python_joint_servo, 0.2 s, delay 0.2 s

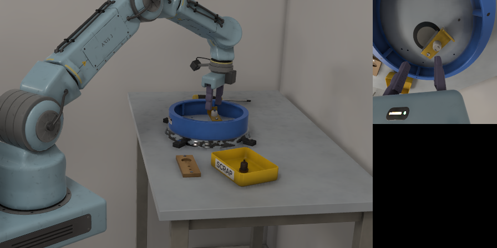R joints -15 54 -15 64 -6 77 47, 702 95 98, -2 4 -100, 94 35 -1, 53. Torso joints 459. Camera -506 -1114 609, 63 70 -32, 75 -66 3
arm.servo_j([-0.257, 0.938, -0.256, 1.120, -0.108, 1.339, 0.817])
arm.gripper.move(0.053)
torso.move(0.459)

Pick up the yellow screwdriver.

arm.servo_j([-0.179, 0.968, -0.062, 1.024, -0.321, 1.427, 0.088])
